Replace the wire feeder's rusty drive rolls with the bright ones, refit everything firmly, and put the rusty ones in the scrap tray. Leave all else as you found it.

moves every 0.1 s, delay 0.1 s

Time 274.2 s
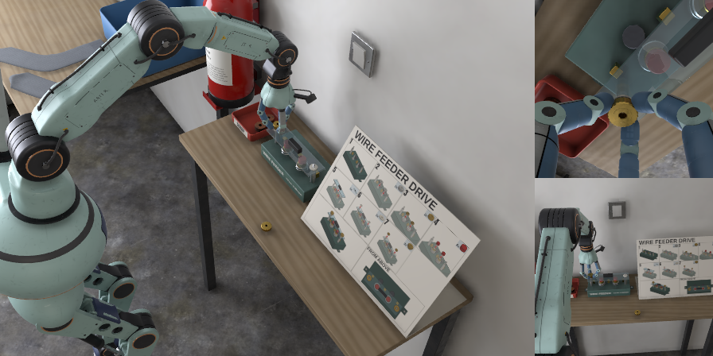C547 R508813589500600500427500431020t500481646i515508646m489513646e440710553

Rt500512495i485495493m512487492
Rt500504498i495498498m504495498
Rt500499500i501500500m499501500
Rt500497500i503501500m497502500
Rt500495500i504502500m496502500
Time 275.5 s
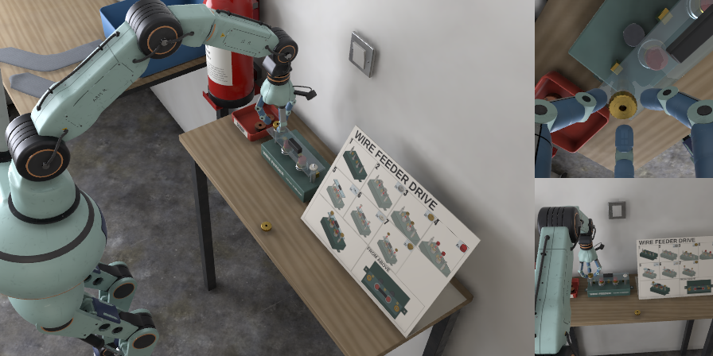C547 R508807588500600500437500422035t500474647i522513646m478513646e438706551

R492492473500453500500
R491501468500449500500
R490507465499446501500
R490509466499447501500
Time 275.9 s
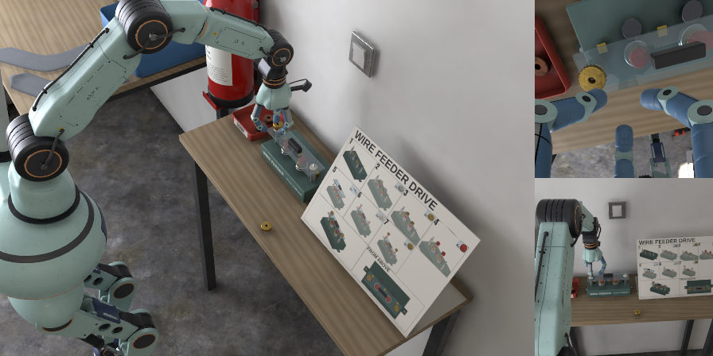C547 R505806577501600500496500400035t500474647i522513646m478513646e435699545

R490509466500446501500
R491509467500447500500
R492509467499448500500
R493510466499447501500
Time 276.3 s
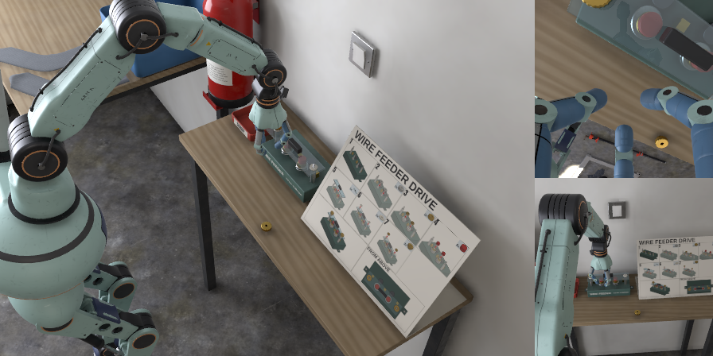C547 R500810562501600500569500428035t500474647i522513646m478513646e433695539

R495510466500447501500
R496511466500447500500
R498511466499447500500
R499511466499447500500
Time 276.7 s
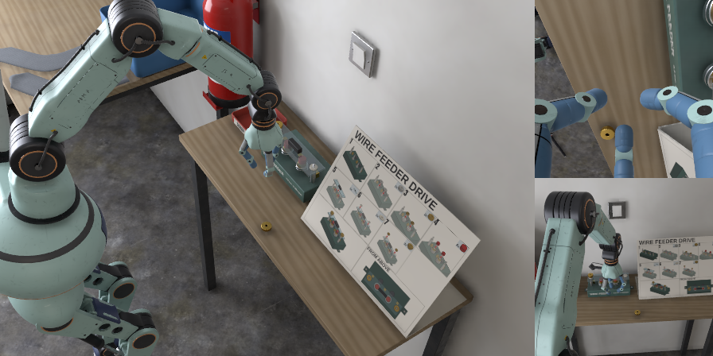C547 R498814547500600501600500499035t500474647i522513646m478513646e434694533

R501512466499447500500
R502512466499447500500
R504514466499446501500
R504515469500447501500
